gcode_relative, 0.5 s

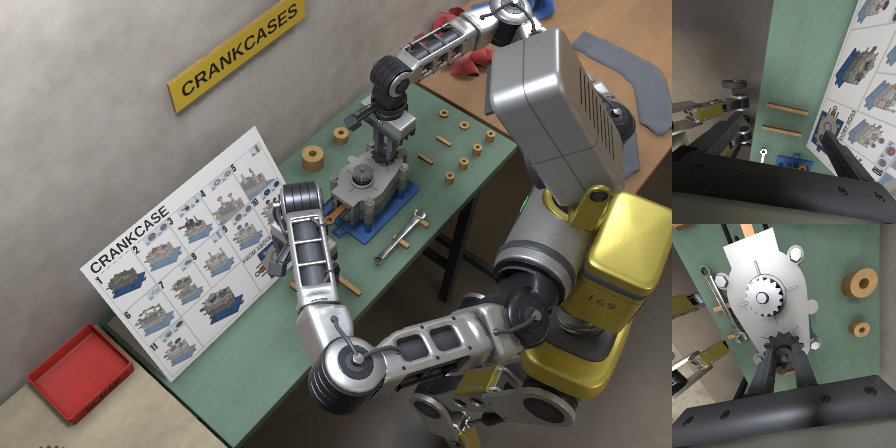R 431 -107 148, 0 0 -100, 97 -26 0, 23. L 407 247 192, 0 0 -100, 98 -19 0, 110. Base. Camera 40 769 1282, 28 -48 -83, -87 -50 0

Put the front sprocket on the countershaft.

T1 G91 G1 X0.0 Y0.0 Z-1.0 A0.0 B0.0 C0.0 S38.0
